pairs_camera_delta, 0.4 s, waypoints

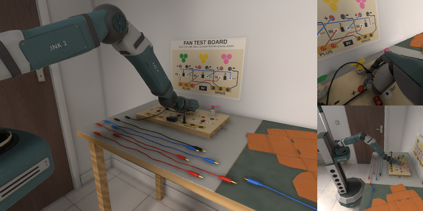R 145 21 965, -2 34 94, 100 -7 4, 0, tips 19 36 106, 19 56 108, 6 45 63. Base. Camera 364, -3 -95 -31

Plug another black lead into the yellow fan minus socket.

position x=+1 y=+3 z=-9 rotation rx=+0.1 ry=+0.3 rz=-0.8 thumb thumb_x=+1 thumb_y=+14 thumb_z=-8 index index_x=+3 index_y=-14 index_z=-9 middle middle_x=+0 middle_y=+0 middle_z=+0 | base forward=+0 left=+0 turn_left=+0.0
